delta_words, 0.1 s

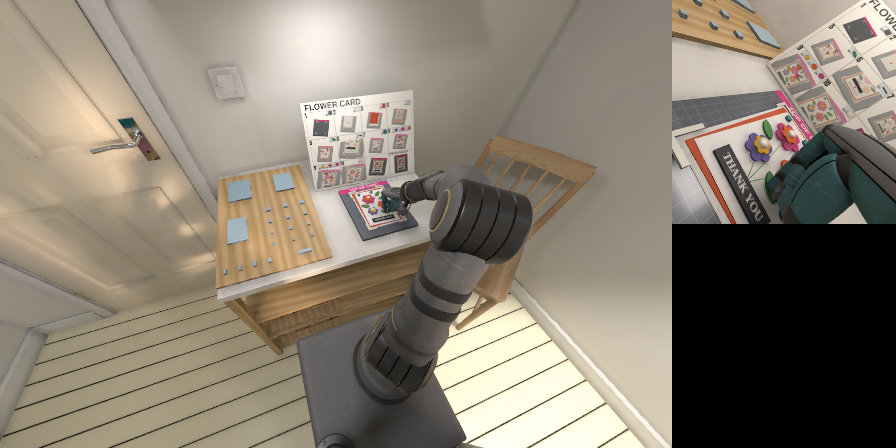R 170 548 524, -3 100 4, -56 -5 83, 0, tips 18 37 68, 14 41 105, 5 37 62. Base. Head -18 50. Camera 578, 0 77 64, 100 0 0

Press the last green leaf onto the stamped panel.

R left 6 near 22 tipaway 0t500500500i500499500m500500500 B500500500 E501500
